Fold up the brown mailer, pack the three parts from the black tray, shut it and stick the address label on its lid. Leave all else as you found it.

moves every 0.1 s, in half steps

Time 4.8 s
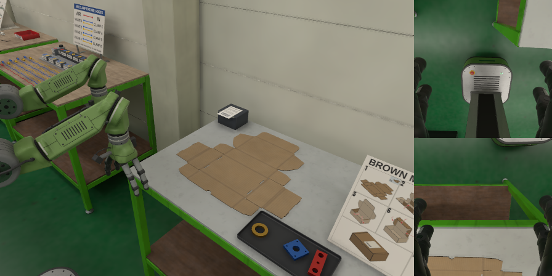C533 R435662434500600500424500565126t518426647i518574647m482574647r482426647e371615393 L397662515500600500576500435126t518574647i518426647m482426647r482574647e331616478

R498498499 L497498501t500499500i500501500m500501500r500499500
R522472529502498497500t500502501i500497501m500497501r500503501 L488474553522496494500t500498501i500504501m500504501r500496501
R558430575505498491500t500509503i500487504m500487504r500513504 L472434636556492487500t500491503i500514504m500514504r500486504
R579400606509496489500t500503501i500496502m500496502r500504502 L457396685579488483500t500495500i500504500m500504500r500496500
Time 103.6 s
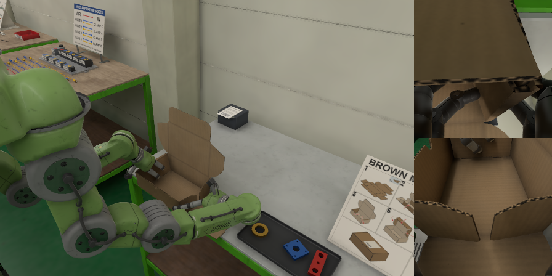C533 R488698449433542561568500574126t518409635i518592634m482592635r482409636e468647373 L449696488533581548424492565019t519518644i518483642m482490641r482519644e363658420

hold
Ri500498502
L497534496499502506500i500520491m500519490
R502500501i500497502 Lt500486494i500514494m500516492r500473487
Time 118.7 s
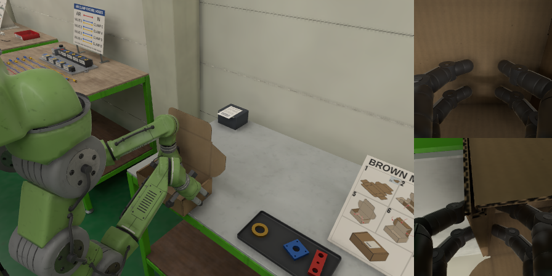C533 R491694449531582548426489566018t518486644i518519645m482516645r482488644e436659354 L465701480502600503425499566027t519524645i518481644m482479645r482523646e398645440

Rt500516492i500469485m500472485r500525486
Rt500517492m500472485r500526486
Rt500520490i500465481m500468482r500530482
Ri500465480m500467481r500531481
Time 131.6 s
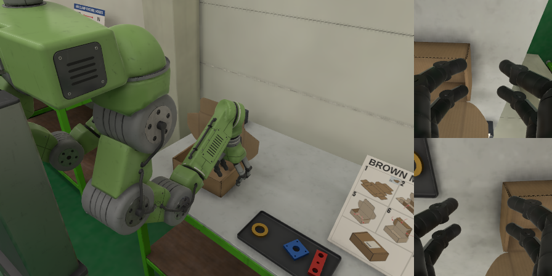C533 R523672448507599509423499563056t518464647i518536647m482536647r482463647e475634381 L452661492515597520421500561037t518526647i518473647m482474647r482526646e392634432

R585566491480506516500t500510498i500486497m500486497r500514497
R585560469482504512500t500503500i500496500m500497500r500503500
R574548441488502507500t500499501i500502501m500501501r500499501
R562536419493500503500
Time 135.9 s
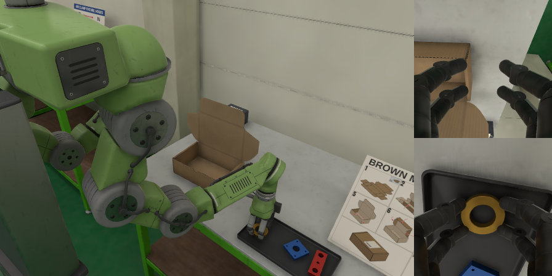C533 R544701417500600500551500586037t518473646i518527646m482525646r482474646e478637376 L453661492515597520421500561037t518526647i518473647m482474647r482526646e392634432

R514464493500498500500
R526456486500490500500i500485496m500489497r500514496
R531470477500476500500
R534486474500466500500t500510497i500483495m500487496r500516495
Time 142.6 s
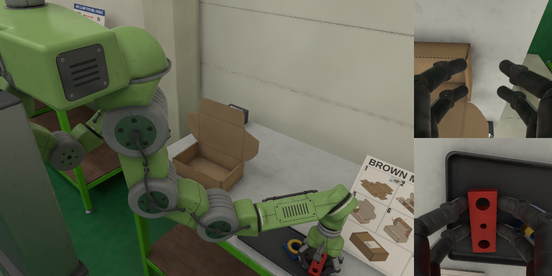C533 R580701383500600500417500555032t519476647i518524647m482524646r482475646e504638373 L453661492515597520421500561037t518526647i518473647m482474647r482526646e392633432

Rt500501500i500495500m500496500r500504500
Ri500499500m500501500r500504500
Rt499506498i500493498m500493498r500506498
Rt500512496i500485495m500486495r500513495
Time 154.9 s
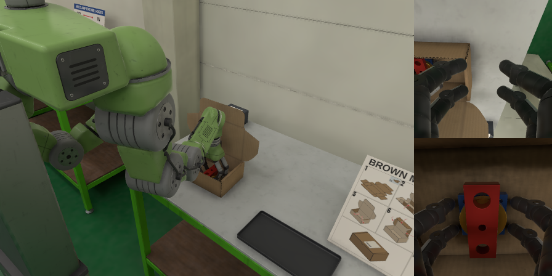C533 R505701488500600500422500562064t519460646i518540646m482540646r482460646e482631415 L452661492515597520421500561037t518526647i518473647m482474647r482526646e392633432

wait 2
Ri500501500
Rm500501501r500500501
Ri500500501m500500501
Ri500499501m500499501
Ri500498500r500501500
Ri500497500m500499500
Rm500498500r500502500
R499498497 L500498500500502500500
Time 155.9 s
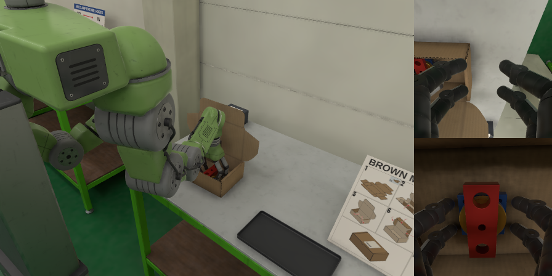C533 R505701488500600500422500562065t519460646i518541647m482542647r482458647e482631415 L452661492515597520421500561037t518526647i518473647m482474647r482526646e392633432

R499482497r500502500 L504496512502516501500
R501462498m500498500 L508494529504532501500
R502442497 L512492544506548502500
R503428492t500503501i500497500m500497500r500503500 L516490556509562501500
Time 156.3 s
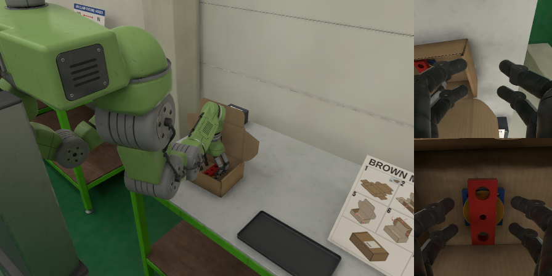C533 R505694488500600500422500562064t519460646i518540647m482541647r482459647e481630414 L454660498519597518437498577037t518526647i518473647m482474647r482526646e395634436

R511416483t500508501i500492500m500492500r500508500 L517488561509566501500
R521412468499502502500t500512500i500488500m500488500r500512500 L516488563509566501500
R532416461503512514500t500511500i500489500m500488500r500512500 L516488563509568501500
R542426461506524528500t500505499i500493499m500493499r500507499 L517488561509568501500
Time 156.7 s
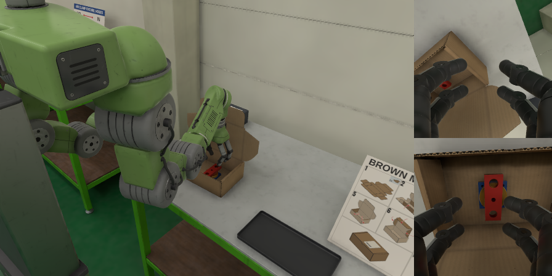C533 R509676482497600502424496565044t519471647i518530647m482531647r482469647e483625410 L458658512526596512482493598037t518526647i518473647m482474647r482526646e402633448

R547436464510538540500t500502500i500498500m500498500r500502500 L518488560511568502500
R549442465511546550500t500501500i500498500m500498500r500502500e556466477 L518488560509566501500
R551444466513550554500m500499500r500501500 L522490557503560492500
R551444469514550555500 L527492554495552482500
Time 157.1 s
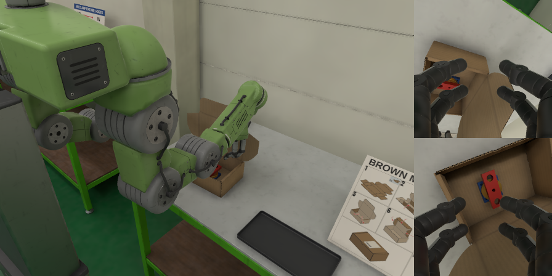C533 R517664476471595514449472581038t519473647i518528647m482527647r482473647e494618404 L462656523529596504526488596037t518526647i518473647m482474647r482526646e409628463

R549444470514550555500 L532494547480540468500
R546444473513550554500 L534494539468530458500
R542448487503546557500 L530494531469520460500
R537452505494540561500 L522496521476512470500
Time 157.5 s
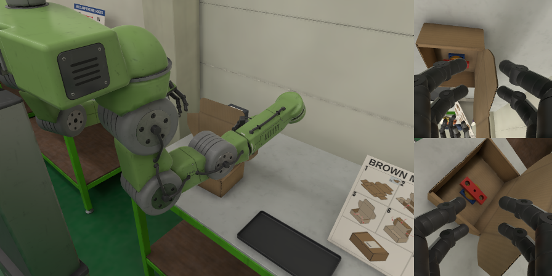C533 R528651472443572541504453588037t519473647i518526647m482527647r482473647e503611398 L471655533551582474551495586037t518526647i518473647m482474647r482526646e410621480

R535456520488536562500 L512498510488506482500
R532458528486534562500e565488525 Le500506514
R529456533485532564500 L501498496498500499500
R527458532486530562500
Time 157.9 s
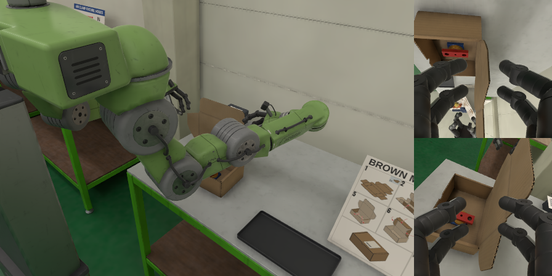C533 R535641478427545552545474586037t519473647i518526647m482527647r482473647e517605402 L473654535556576468554497584037t518526647i518473647m482474647r482526646e410619484

R521464526488526552500
R514474519489520538500
R505486510494512520500
R501494503
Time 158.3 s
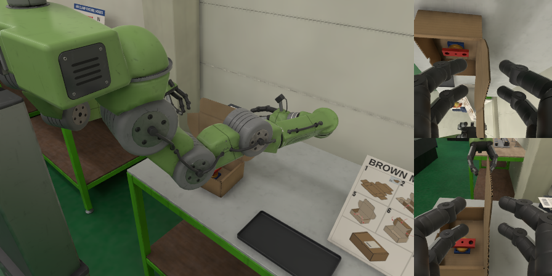C533 R539635483424527560561497579037t519473647i518526647m482527647r482473647e523600404 L473654535556576467554497584037t518526647i518473647m482474647r482526646e410619484

R498498499502502501500
hold
hold
hold
hold
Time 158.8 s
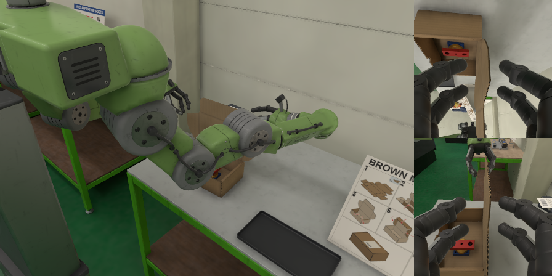C533 R539634483425526561562496578037t519473647i518526647m482527647r482473647e523601404 L473654535556576467554497584037t518526647i518473647m482474647r482526646e410619484

R495498497
hold
hold
hold
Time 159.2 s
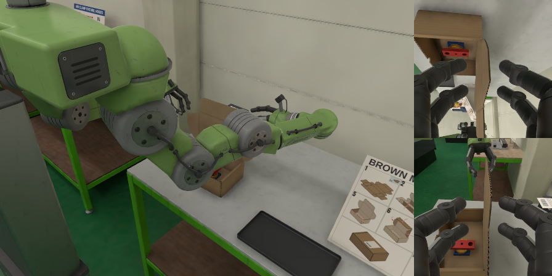C533 R539634483425526561562496578037t519473647i518526647m482527647r482473647e523601404 L473654535556576467554497584037t518526647i518473647m482474647r482526646e410619484

R487502508498500499500t500505500i500495500m500495500r500505500e496518507 L506508494t501495500i500505500m500505500r500495500e502496504
R475508520497500501500e494516506 L513520492e508508498
R465512532498500503500t500505500i500495500m500495500r500505500 L520530487499500502500t500495500i500505500m500505500r500495500
R459512540498500503500t500505500i500495500m500495500r500505500 L526534486t500495500i500505500m500505500r500495500
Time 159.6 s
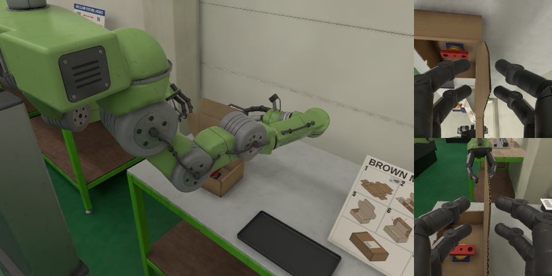C533 R534637489424526560562499579027t519479647i518522647m482522647r482478647e520603406 L477659533555576467554498584027t519521647i518478647m482478647r482522646e411621483

R463510535496500502500t500505500i500495500m500495500r500505500 L529538485498498503500i500505500m500505500r500495500
R472508525t500504499i500495499m500495499r500505499 L527538484t500495499i500507498m500507498r500493498
R485504512t500510496i500486495m500486495r500514495 L521530485497498501500t500499500i500502500m500502500r500498500
Rt499500500i500499500m500499500r500501500 L517520489
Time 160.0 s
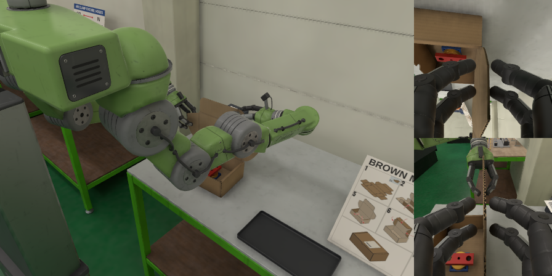C533 R529638494424526559562500579009t519487645i518512645m482513644r482488644e518605409 L483667530554576465553501585017t518517646i518483646m482484646r482516646e414623482

R498498496 L509510494500500500500i500499501
Rt500495502
hold
Rt500502500i500498500m500498500r500502500 Lt500497500i500503500m500503500r500498500
Rt500505500i500495500m500496500r500504500 Lt500495500i500505500m500505500r500495500
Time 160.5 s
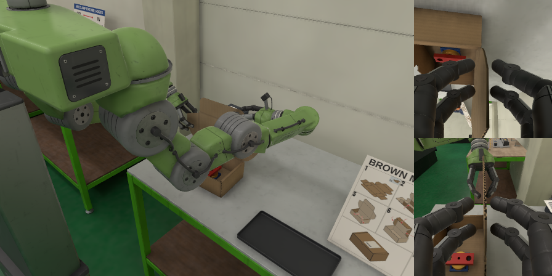C533 R529638494424526560562500579017t519483646i518516647m482517646r482483646e518605409 L483668530554576465553500585018t518517647i518483647m482483647r482517646e415623482

Rm500495500 Li500505500m500505500
Rt500505500i500495500m500496500r500504500 Lt500495500i500505500m500505500r500495500
Rt500505500i500495500m500495500r500504500 Lt500495500i500505500m500505500r500495500
Rt500505500i500495500m500495500r500504500 Lt500495500i500505500m500505500r500495500
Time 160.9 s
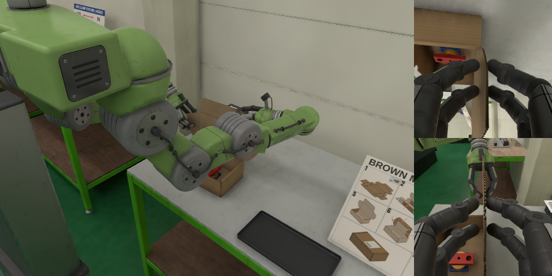C533 R529638494424526560562500579005t518489646i518511647m482511646r482488646e518605409 L483668530554577466553500585006t519510647i518489647m482489647r482512647e415623482

Rt500505500i500495500m500495500r500504500 Lt500495500i500505500m500505500r500495500
Rt500505500i500499500m500495500r500504500 Lt500501500i500505500m500501499r500495500
Rt500499500m500500499r500504500 Lt500498499i500502499m500504498r500499499
Ri500500499m500500499r500505500 Lt500491495i500512494m500514493r500490494
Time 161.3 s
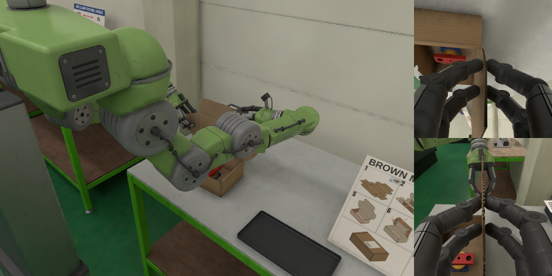C533 R529638494424526560562500579001t518493647i518509647m482509647r482492647e518605409 L483668530554577466553500585001t519510647i518493647m482490647r482507647e415623482

Rt500508496i500486494m500488494r500509495 Lt500482491i500521488m500524488r500480488
Rt500517492i500476488m500477489r500520489 Lt500478488i500527483m500530483r500474484
Rt500521489i500469482m500470483r500527483 Lt500480489i500526484m500528484r500475486
Ri500471483 L497496498
Lr500476486
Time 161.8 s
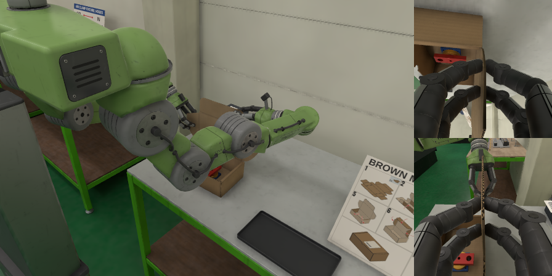C533 R529638494424526560562500579000t518494646i518507646m482507646r482494646e517605409 L483668530554577465553500585000t519507646i518494646m482492646r482505645e415624482

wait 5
R498496496
hold
hold
hold
R495498490516500487500e487532487 Le502496504
R488500482535500472500e469554470
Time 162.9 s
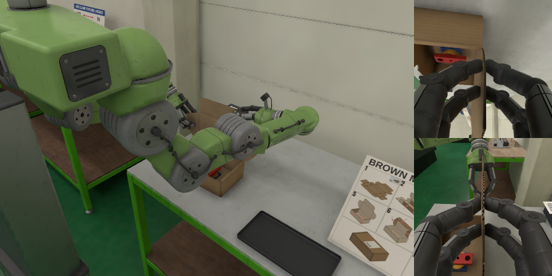C533 R529638493425526561562494579000t518494646i518507646m482507646r482494646e516608407 L484668530554576465553500585000t518507646i518494646m482492646r482505645e415623482

R485500479542500468500e465556465 Le502496504
R485502479543498466500m500473484r500526485
R486506481543498466500
R489508483542500468500
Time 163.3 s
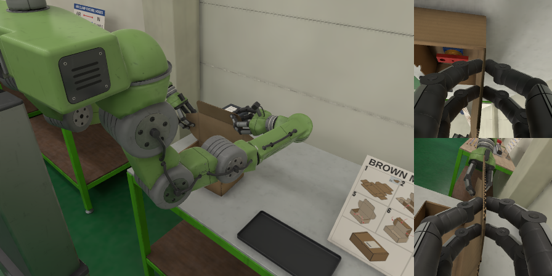C533 R526639490430525568556460573000t519495646i518508647m482505645r482492646e508619400 L483668530554577466553500585000t518507646i518494646m482492646r482505645e415623482

R489512483542500468500i500470482m500475485r500527484
R489514483543498466500
R491516485543498466500
R493518486543500466500 Li500527484r500477487
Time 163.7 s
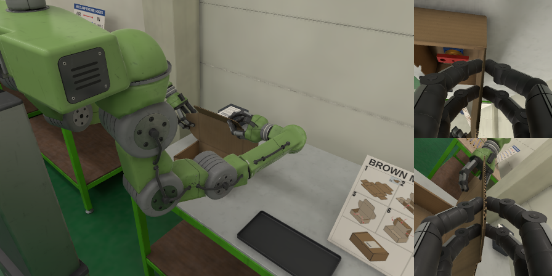C533 R524641487436519574543428555000t519495646i518508647m482505646r482492646e502627394 L483668530554576466553500585000t518507646i518494646m482492646r482505645e415623482

R493520488543500466500
R495522490543498466500r500528483
R497522491542498468500
R497522493542500468500
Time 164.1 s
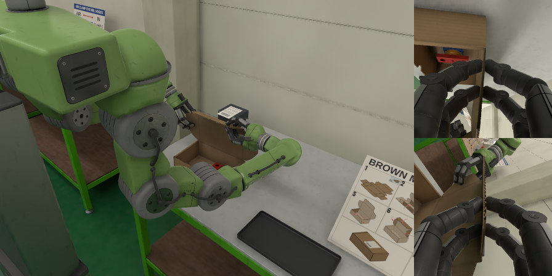C533 R523645486439508579519405525000t519495646i518508647m482505646r482492646e498633391 L483668530554576466553500585000t518507646i518494646m482492646r482505645e415623482

R497524493538500463500
R499522494533500460500
R501522496528500456500
R501520498523502453500
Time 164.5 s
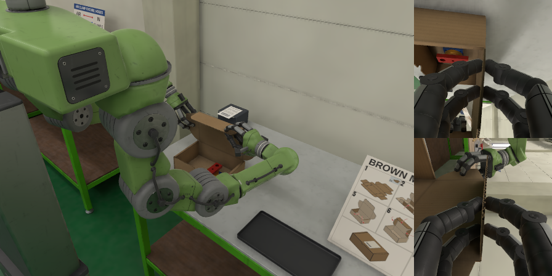C533 R522649485441505580490401499000t519495646i518508647m482505646r482493646e497636390 L483668530554576465553500585000t518507646i518494646m482492646r482505645e415623482

R503520499522504452500
R503520502523506453500
R503520502524510451500
R505520503525512454500
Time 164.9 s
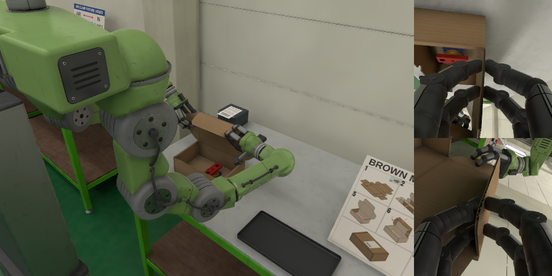C533 R523653486447511584456412484000t519495646i518508646m482505646r482492646e494640388 L483668530554576465553500585000t518507646i518494646m482492646r482505645e415623482

R505518503525516454500
R505516503522514462500
R501502498501502498500
R498488492477490535500
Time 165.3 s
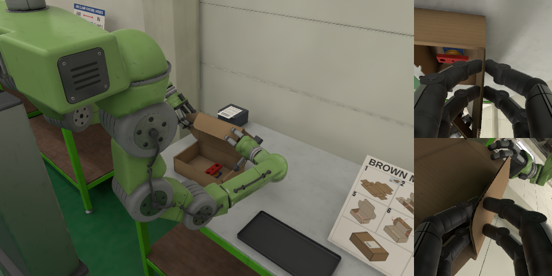C533 R524655487454510588438425477000t519494647i518507646m482505646r482492647e490642386 L483668530554576465553500585000t518507646i518494646m482492646r482505645e415623482

R498482489467486555500
R497480491465488561500t500521488m500476486r500529482
R497478491467490562500e528474519
R498476492467494562500e523474515 Le501494503
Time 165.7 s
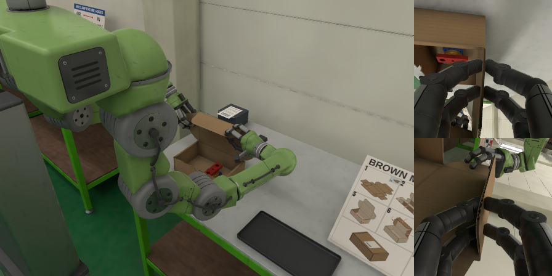C533 R522651485442508581477403493000t519494646i518507646m482505646r482493646e496637389 L483668530554576465553500585000t518507646i518494646m482492646r482505645e415623482

R501476496462498559500
R501474498457500555500
R502474501450500551500m500474484r500527483
R505474503450500544500 Lt500480489i500527483r500478488
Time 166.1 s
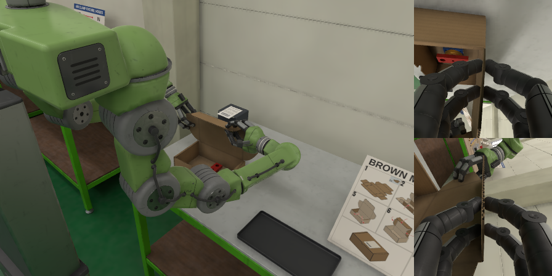C533 R523646485439507579513403519000t519494646i518507646m482506646r482493646e498633391 L483668530554576465553500585000t518507646i518494646m482492646r482505645e415623482

R503484502468500527500 L498498499
hold
R499496497496500502500
hold
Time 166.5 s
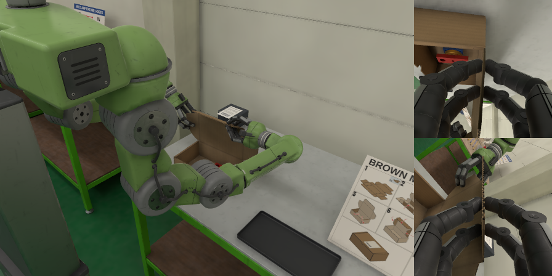C533 R523644486438513577528412537000t519494646i518507646m482506646r482493646e500631392 L483668530554576465553500585000t518507646i518494646m482492646r482505645e415623482

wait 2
Rt500515492i500478488m500480489r500521489
Rt500505498i500492497m500493497r500507497
Rt500499500i500501500m500501500r500499500
Rt500499500i500501500m500501500r500499500
Rt500498500i500501500m500501500r500499500
Rt500498499i500501499m500501499r500498499
Rt500494499i500505499m500505499r500494499
Rt500490500i500510499m500511499r500490500
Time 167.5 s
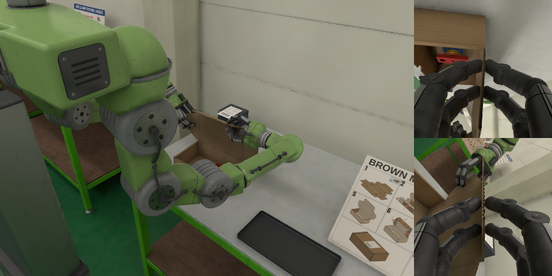C533 R523644486438513577529412538003t519491646i518510647m482509646r482490646e500631392 L483668530554576465553500585000t518507646i518494646m482492646r482505645e415623482

Ri500509500m500509500r500492501
Ri500505501m500506501
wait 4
L499496497
hold
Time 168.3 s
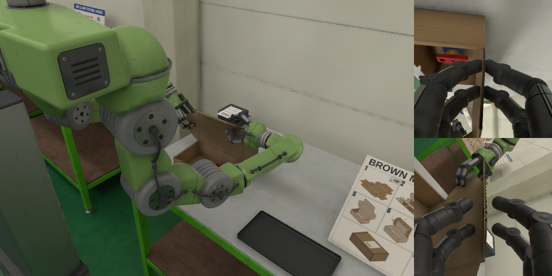C533 R523644486438513577529412538021t519482647i518519647m482519647r482482647e500631392 L483668530554576465553500585000t518507646i518494646m482492646r482505645e415623482

hold
hold
R513496480t500495500i500505500m500505500r500494500
R531494460501500498500t500494500i500506500m500506500
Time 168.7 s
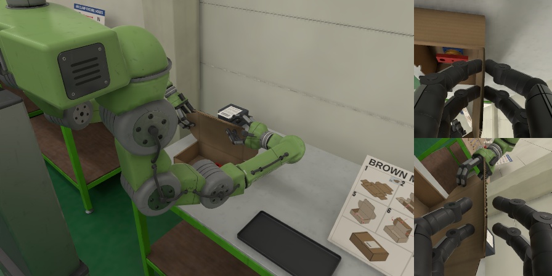C533 R525643483438513577529412538025t519479647i518520647m482520647r482480647e500631392 L483668530554576465553500585000t518507646i518494646m482492646r482505645e415623482

R547494447502498494500 Li500528482
R554494442504492486500r500497500
R548498455509480468500
R536500474514468449500 L499498497
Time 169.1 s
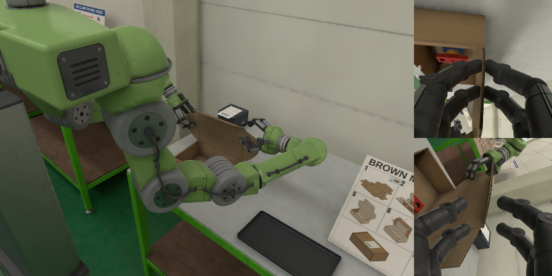C533 R536643473433520572509407535033t519476647i518524647m482524647r482476647e508627391 L483668530554577466553500585000t518507646i518494646m482492646r482505645e415623482

R530502484515464440500
R531502485516464439500
R531504485516464439500
R529504485516464439500
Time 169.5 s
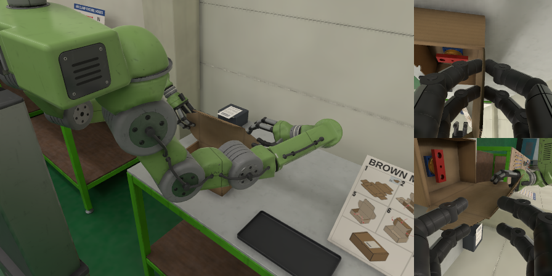C533 R542645470430541559465409521033t519476647i518524647m482525647r482475647e518619396 L484668530554576465553500585000t518507646i518494646m482492646r482505645e415623482

R527506489514464438500
R523506494516466439500
R517508499523462446500
R512508503529458452500
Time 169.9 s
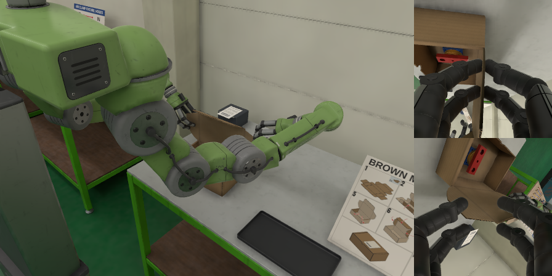C533 R548647469438563548427432494033t519476647i518525647m482525647r482475647e520617399 L483668530554576465553500585000t518507646i518494646m482492646r482505645e415623482

R512508508531456456500
R509508508531454456500
R508508510532454454500
R507510512534454455500
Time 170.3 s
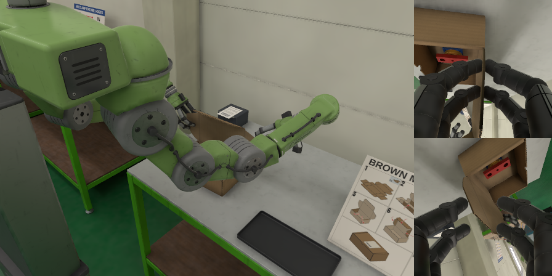C533 R551650471445572543418465454033t519476647i518525647m482525647r482475647e521619402 L484668530554577465553500585000t518507646i518494646m482492646r482505645e415623482

R504510512534454455500
R505508510530458458500
R503504507519474474500
hold
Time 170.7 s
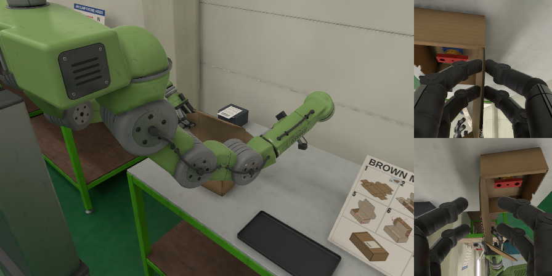C533 R553652474453577544431499428033t519476647i518525647m482525647r482475647e519622404 L483668530554576465553500585000t518507646i518494646m482492646r482505645e415623482

R498498496501500498500
R498498496
hold
R496500499t500503500i500496500m500497500r500503500 Lt500477486i500532477m500531480r500474484
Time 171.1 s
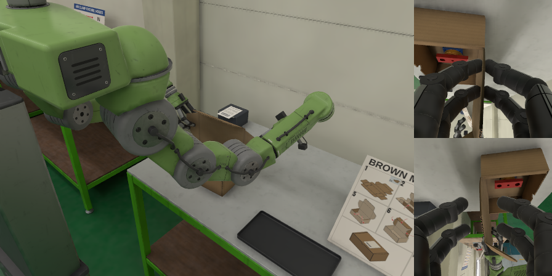C533 R553653474454577544431500428033t519476647i518524647m482524647r482475647e519623403 L484668530554576465553500585000t518507646i518494646m482492646r482505645e415623482

R491508503t500505500i500494500m500495500r500505500 Lt500473482i500538471m500537474r500468478
R485518509503500499500t500505500m500495500r500505500 Lt500472481i500538470m500538473r500467477
R477530516t500505500i500495500m500495500r500505500
R473540523502500497500t500503499i500494498m500495498r500505498
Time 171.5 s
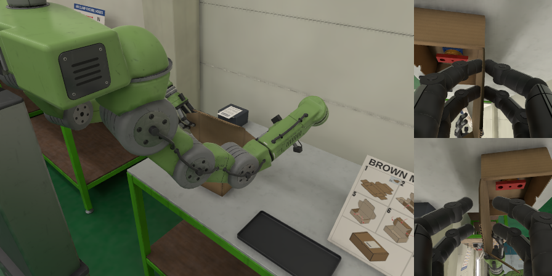C533 R549658477454577545431501428020t519482647i518518647m482519647r482481647e517625404 L484668530554576465553500585000t519506645i518494645m482493646r482505645e415623482

R472544525502500497500t500509497i500486495m500486495r500514495
R472542525504500498500t500502499i500497499m500497499r500503499
R475534520t500505499i500494498m500494499r500506499
R480524513502502497500t500496502i500507503m500506503r500494503
